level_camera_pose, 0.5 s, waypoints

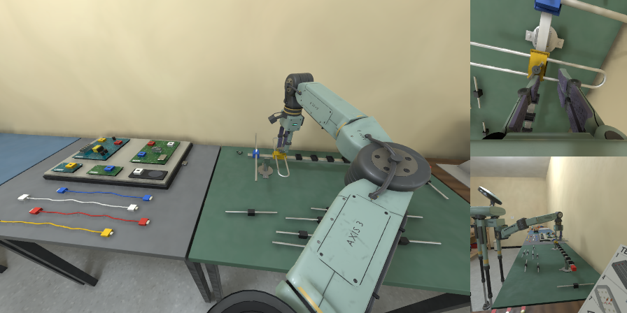R 210 372 559, 0 100 0, -11 0 99, 34. Base. Camera 499, 0 61 79, 100 0 0
R552593390500600500489500599034 B500500500

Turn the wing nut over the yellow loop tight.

R549593385500600500482500598034
